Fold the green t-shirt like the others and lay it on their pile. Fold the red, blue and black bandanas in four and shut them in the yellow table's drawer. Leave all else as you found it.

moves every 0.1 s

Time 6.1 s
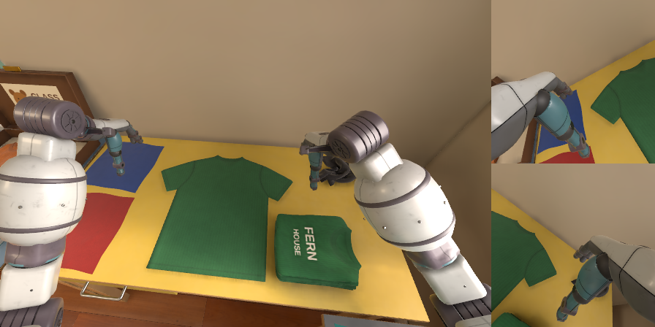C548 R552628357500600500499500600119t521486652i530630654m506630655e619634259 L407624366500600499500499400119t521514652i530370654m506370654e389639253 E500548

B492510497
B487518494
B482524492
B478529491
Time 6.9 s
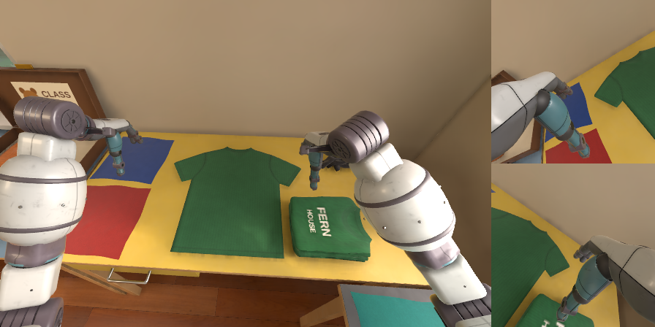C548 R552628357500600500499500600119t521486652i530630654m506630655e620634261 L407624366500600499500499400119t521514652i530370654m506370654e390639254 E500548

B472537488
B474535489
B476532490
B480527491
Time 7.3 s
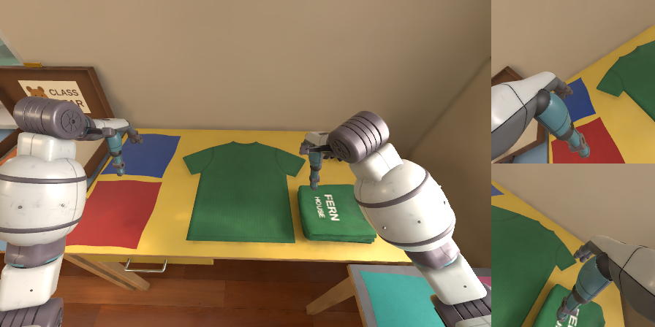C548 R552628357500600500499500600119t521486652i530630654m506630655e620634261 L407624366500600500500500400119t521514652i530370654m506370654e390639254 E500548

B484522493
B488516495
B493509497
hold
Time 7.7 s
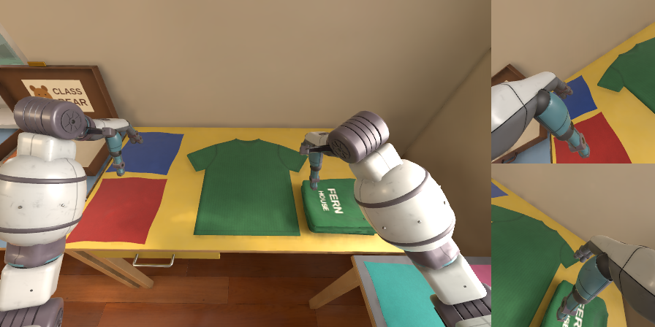C548 R552628357500600500499500600119t521486652i530630654m506630655e620634260 L407624366500600500500500400119t521514652i530370654m506370654e390639253 E500548

hold
hold
hold
hold
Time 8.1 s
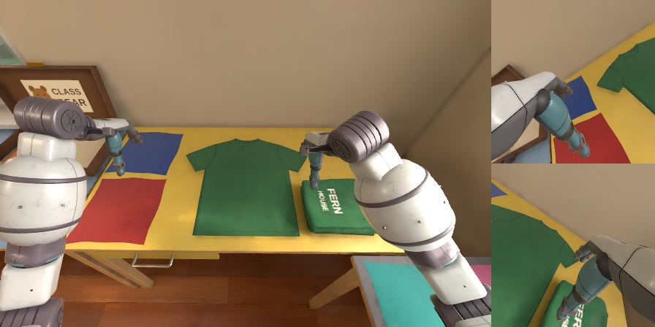C548 R552628357500600499499501600119t521486652i530630654m506630655e619634259 L407624366500600499500499400119t521514652i530370654m506370654e389639253 E500548

R478500493500492500500t500501500i500499500m500499500 L508500512500508500500t500499500i500501500m500501500
R459501487500485500500t500504501i500496501m500495500 L517501525500515500500t500496501i500504501m500505500
R448503484500481500500t500507501i500493501m500492500 L521503532500519500500t500492501i500507501m500508500
R449504485500480500500t500510501i500491501m500490500 L519505531500520500500t500490501i500509501m500510500
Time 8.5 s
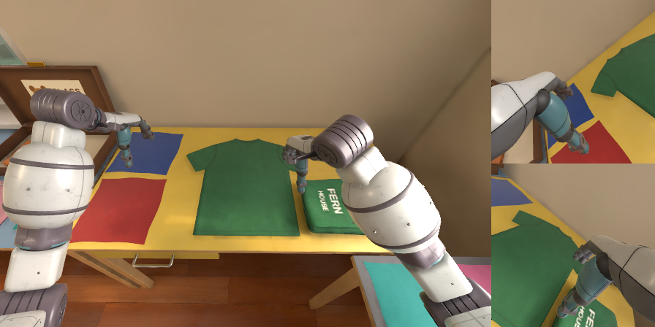C548 R537629352501600500480500598110t522492653i530623655m506624654e615635261 L413625375499600499480499402110t522507653i530377655m506376654e389636259 E500548

R450504484500480500500t500511500i500490500m500490500 L519506529501520499500t500490500i500510500m500510500
R452504483500480501500t500511500i500490500m500489500 L519506527501520499500t500490500i500510500m500511500
R454506484500480501500t500510500i500490500m500489500 L519508525501520499500t500490500i500510500m500511500
R455508485499480501500t500510500i500490500m500489500 L519509525501520500500t500489500i500510500m500511500
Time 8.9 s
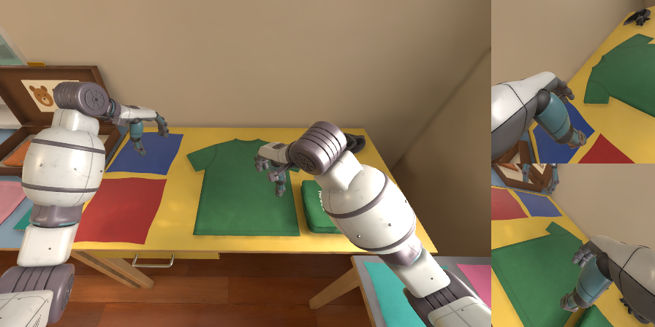C548 R518631345501600500454500589083t522506653i530610655m506610654e609637266 L421628386500600499454499411083t522494653i530390655m506390654e390632269 E500548

R457509486499480501500t500511500i500490500m500489500 L518511524500519500500t500489500i500510500m500511500
R457509486500480501500t500511500i500490500m500489500 L517512523500519499500t500489500i500510500m500511500e511492522
R459510486500480501500t500510500i500490500m500489500 L516513521501520499500t500490500i500510500m500511500
R460511486500481501500t500509500i500489500m500490500 L517514519501520499500t500491500i500511500m500510500
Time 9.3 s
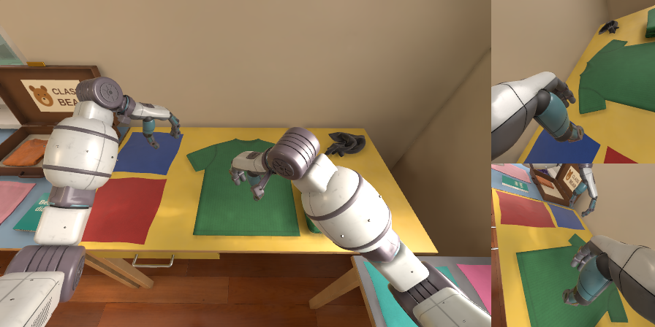C548 R501635339501600500431501572056t522519653i530597655m506596655e603638270 L428633395500600500431500428056t522481653i530403655m506405654e394628278 E500548

R462511487500481501500t500509500i500489500m500490500 L515514517501519500500t500491500i500511500m500510500
R463512487500480501500t500509500i500494500m500495500 L515515516500519500500t500491500i500506500m500505500
R464513487499480501500t500509500i500494500m500495500 L514516515500519500500t500491500i500506500m500505500
R466514487499480500500t500503500i500495500m500495500 L514517514500519499500t500497500i500504500m500504500
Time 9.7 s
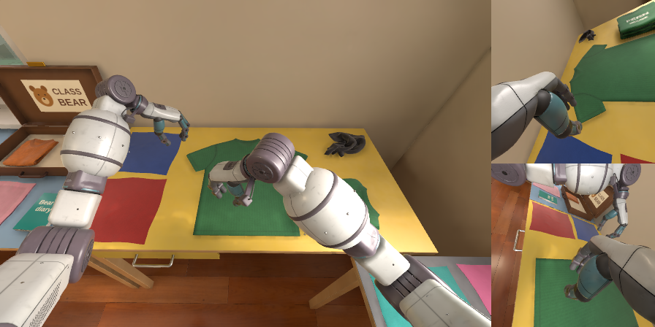C548 R486640334501600500414501551037t522530653i530587655m506587655e597638274 L433639401500600500414500449037t522470653i530413655m506413655e397623287 E500548

R467515488500481501500t500503500m500496500 L513518512501519499500t500497500
R468516489500481501500t500506498i500494498m500497499 L513518510501519500500t500494499i500506499m500503500
R469521488500481501500t500501500i500500499m500499500 L513522509500520500500t500499500i500501500m500501500
R471526489500480500500i500501500 L512527508500520500500
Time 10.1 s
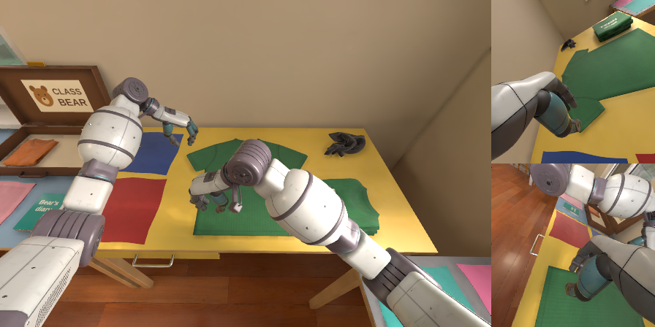C548 R473647329501600500403500526030t522533653i530582654m506584654e590639277 L439647405500600500403500474030t522467653i530417655m506416654e402618294 E500548

R473533489500480500500t500498501m500501500 L511533508500519500500t500502500i500498500
R476535491499481501500 L510535506500518500500
R481530492499486501500 L508529504500515500500
R488521495500490501500 L505519503501510500500
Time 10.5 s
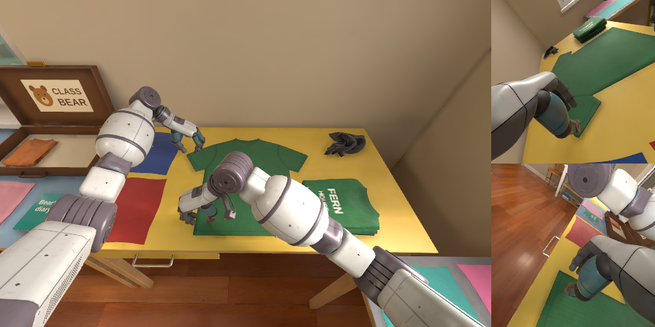C548 R465660325500600500400500503032t521532653i530584654m506585654e585639278 L442660407501600500400501498032t522468653i530416655m506416655e408614301 E500548

R494510497 L503509501501505501500
hold
R500500500500500500500
hold
R500500500
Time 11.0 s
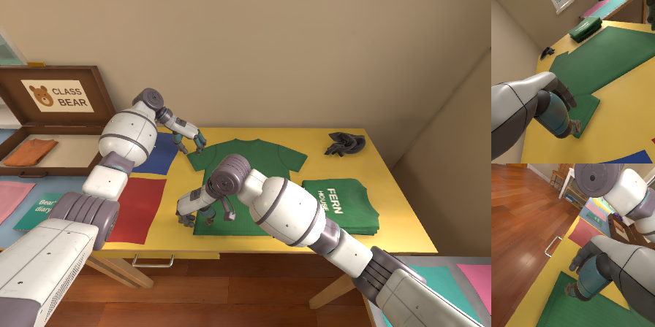C548 R464661325500600500400500500032t521532653i530584654m506585654e584640279 L443661408500600501400500500032t522468653i530416655m506416655e410614302 E500548

R500502500 L500503500
R500507499 L500507500
R500511499 L501511500
R500513499 L501512501
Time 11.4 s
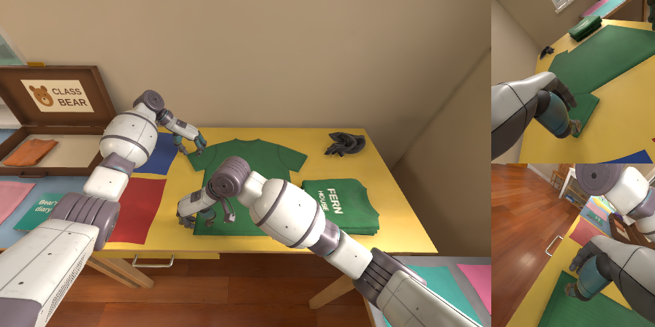C548 R464664325500600500400500500032t521532653i530584654m506585654e584640278 L443664408500600500400500500032t522468653i530416655m506416655e410614302 E500548

R500512500 L501513501
R501512499 L501513501
R500511499 L501511500
R500508500 L501507500
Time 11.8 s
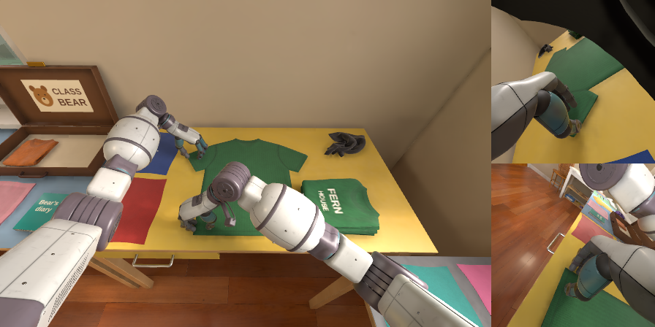C548 R464669325500600500400500500032t521532653i530584654m506585654e585641276 L443669408500600500400500500032t522468653i530416655m506416655e411615302 E500548

R500504500 L501504500
R500501500
hold
hold
R500502500 L500502500
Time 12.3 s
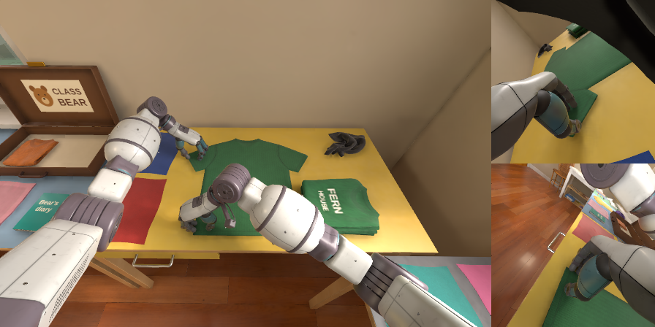C548 R464670325500600500400500500032t521532653i530584654m506585654e585642276 L443670408500600501400500500032t522468653i530416655m506416655e412615302 E500548

R500504500 L500504500
hold
hold
R501502500t500503500i500499500m500499500 L501502500t500499500i500501500m500502500
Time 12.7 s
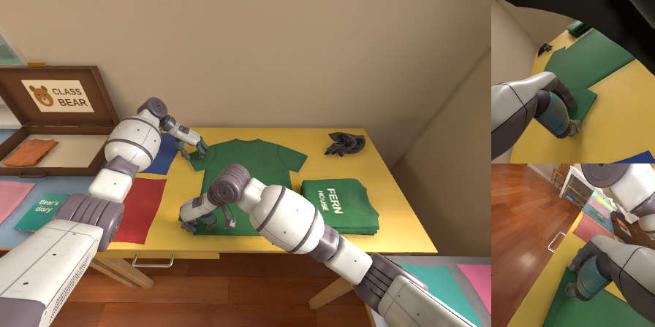C548 R464670325500600500400500500032t521532653i530584654m506585654e585642276 L443670408500600501400500500032t521469653i530416654m506416654e412615302 E500548

R502502500t500506500i500496500m500496500 Lt500496500i500504500m500505500
R503502500 L502501500i500504500
R503502500t500505500i500495500m500496500 L502501500t500496500i500504500m500505500
Rt500505500i500495500m500496500 L503502500t500496500i500505500m500505500
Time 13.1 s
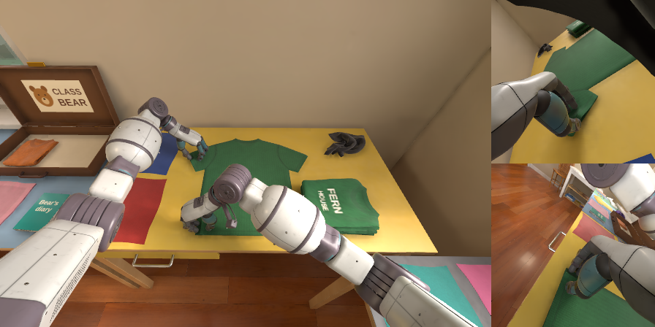C548 R465670325500600500400500500022t521537653i530579655m506580654e585642275 L444670408500600501400500500023t521465653i530421654m506422655e412615302 E500548

R502502501t500505500i500495500m500496500 Lm500505500
R503502501t500505500i500495500m500496500 L502501500t500496500i500505500m500505500
R503502500t501506499i500495500m500496500 L502502500t500496500i500505500m500505500
R503502500t500506499i500495500m500496500 L503502501t500496500i500505500m500505500
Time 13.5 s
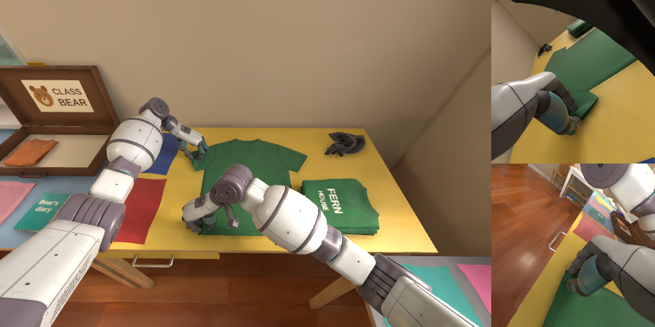C548 R466670325500600500400500500011t521542653i530572655m506575654e586641275 L446670408500600501400500500013t521460653i530427655m506428655e412615302 E500548

R503502500t500505500i500495500m500496500 Lt500496500i500505500m500505500
R503502501t500504500i500495500m500496500 L502502500t500496500i500505500m500505500
R503502501t500504500i500494500m500495500 Lt500496500i500505500m500505500
Rt500505500i500494500m500495500 L501502500t500496500i500506500m500506500
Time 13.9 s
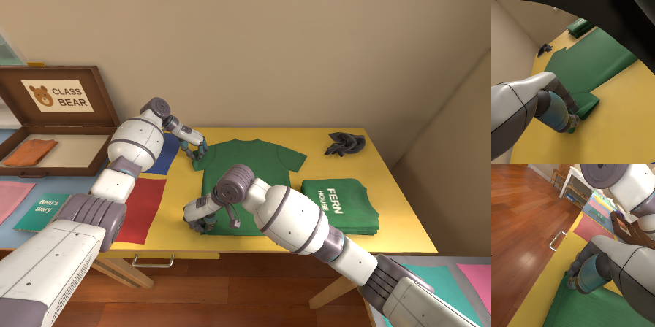C548 R467670325500600500400500500002t521546653i530567655m506570655e587641275 L446670408500600501400500500002t521456653i529433655m506434655e413616302 E500548

Rt500505500i500493499m500495500 Lt500496500i500506500m500505500
Rt500506500m500495500 Lt500495500i500506499m500505499
Rt500502499i500496499m500494500 Lt500495500
Rm500494500 Li500503499
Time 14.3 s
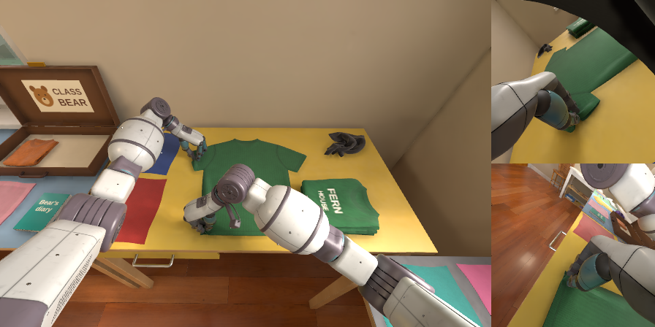C548 R467670325500600500400500500000t521547654i530566656m506565656e587641275 L447670408500600501400500500000t521454654i530435655m506439654e413615302 E500548

Rt501511497i500491497m500497498 Lt501486495i500512496m500504498
Rt503525492i499484494m500494496 Lt503474490i499520492m501508496
Rt504536485i498476489m501492494 Lt504464484i498527488m501512494
Rt505538483i498474488m501491495 Lt504465484
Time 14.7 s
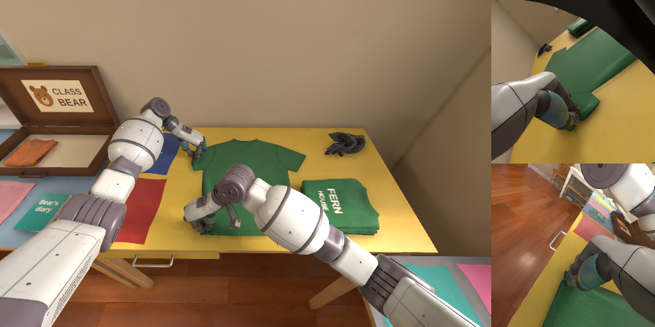C548 R467670325500600500400500500000t520550654i531565656m506562654e587641275 L446670408500600501400500500000t520453654i531439655m506440654e413615302 E500548

Ri498473488m501491495 Li496523489
R500502500
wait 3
R502497501500500502500 L503490500500500501500
R504492501500500503500 L507479500500500502500
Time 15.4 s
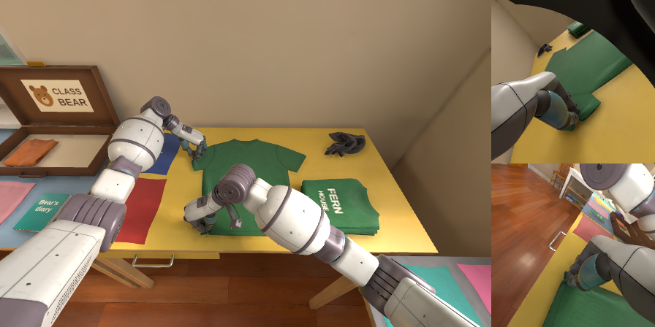C548 R467669325498600500400498500000t520549654i529565655m506562653e588641274 L447668408499600501400499500000t520452653i531439654m505440654e413615302 E500548

R505489501500500504500 L512472500500500503500
R506489499500500505500 L514473500500500504500
R507489499500500505500 L517474500499500504500
R508490500500500504500 L519475500499500503500
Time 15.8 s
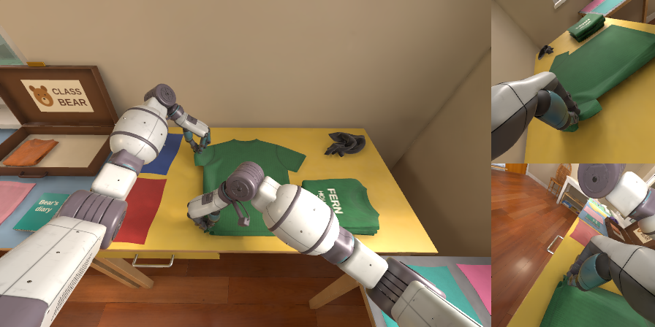C548 R469664325492600500400492500000t520549654i529564655m506562653e592641273 L453657408494600500400494500000t520452653i531439654m505440654e413614304 E500548

R508490500500500504500 L522477500500500503500
R509491500500500505500 L524479500500500504500
R510491500499500505500 L527481500500500504500
R511493500499500504500 L529483500500500503500
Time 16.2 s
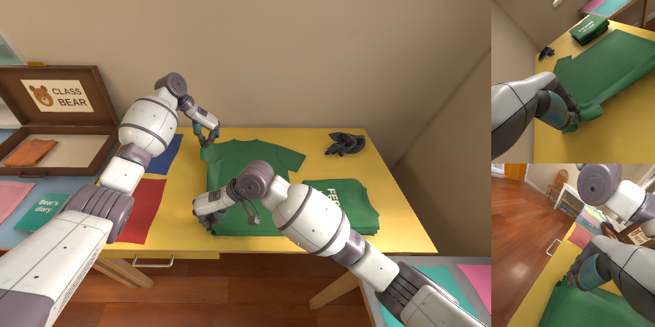C548 R473661325486599500401486500000t520549654i529564655m506562653e596641270 L463649408489599500401489500000t520452653i531439654m505440654e417612306 E500548

R511494500500500504500 L529486500500500503500
R511495500500500504500 L530488500500500503500
R512497500500500505500 L531492499499500503500
R512497500500500505500 L532494500500500503500
